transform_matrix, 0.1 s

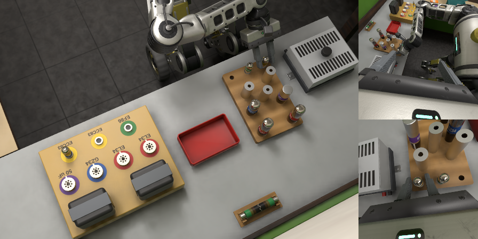R 437 -16 847, 65 4 -76, 6 -100 0, 34. L 258 157 1147, 13 -80 -59, -99 -10 -8, 110. Base. Camera 857 -545 1989, -29 17 -94, 41 91 4
right matrix: 0.757 0.057 0.651 0.437 0.044 -0.998 0.036 -0.016 0.652 0.001 -0.758 0.847; gripper: 0.034
left matrix: -0.008 -0.992 0.128 0.258 -0.596 -0.098 -0.797 0.157 0.803 -0.083 -0.590 1.147; gripper: 0.110
base: 0.000 0.000 0.000

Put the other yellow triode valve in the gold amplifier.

right matrix: 0.757 0.057 0.651 0.437 0.044 -0.998 0.036 -0.017 0.652 0.001 -0.758 0.847; gripper: 0.000
